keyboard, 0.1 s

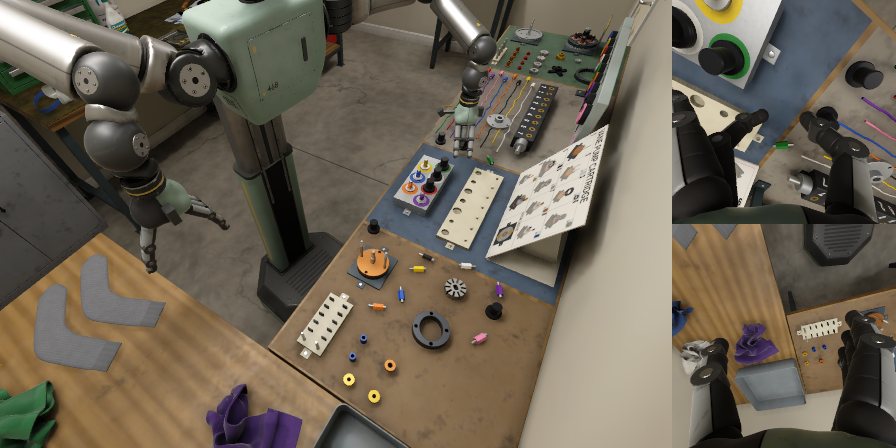R -321 522 384, 0 100 0, 68 0 73, 126, tips 0 -75 145, 23 74 147, 0 74 147, -23 74 147. L 396 809 1002, 0 100 -5, 12 5 99, 35, tips 0 27 145, 23 -101 131, 0 -25 146, -23 -101 131. Base. Camera 1789, -5 78 62, 100 6 0

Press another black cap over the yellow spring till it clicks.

L> d13 f4 w18 e1
